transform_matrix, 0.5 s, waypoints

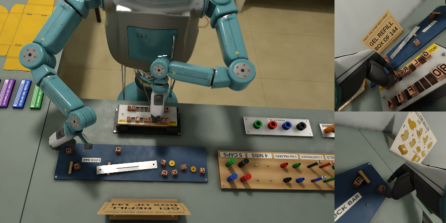R 543 -321 56, 0 0 -100, 23 -97 0, 15, tips 15 26 124, 15 67 126, 7 43 74. L 419 25 106, 0 1 -100, -100 -3 0, 6, tips 15 -32 124, 16 -60 125, 7 -45 63. Base. Camera 860 -15 1017, -46 9 -89, 0 100 10
right matrix: 0.972 0.233 0.002 0.543 0.233 -0.972 0.000 -0.321 0.002 0.000 -1.000 0.056; gripper: 0.015; thumb: 0.015 0.026 0.124; index: 0.015 0.067 0.126; middle: 0.007 0.043 0.074
left matrix: 0.030 -1.000 -0.002 0.419 -0.999 -0.030 0.011 0.025 -0.011 0.001 -1.000 0.106; gripper: 0.006; thumb: 0.015 -0.032 0.124; index: 0.016 -0.060 0.125; middle: 0.007 -0.045 0.063
base: 0.000 0.000 0.000

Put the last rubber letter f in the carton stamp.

right thumb: 0.015 0.025 0.124; middle: 0.006 0.044 0.074
left matrix: 0.029 -1.000 -0.001 0.418 -1.000 -0.029 0.011 0.025 -0.011 0.001 -1.000 0.093; gripper: 0.000; thumb: 0.016 -0.040 0.122; index: 0.017 -0.052 0.123; middle: 0.007 -0.045 0.062
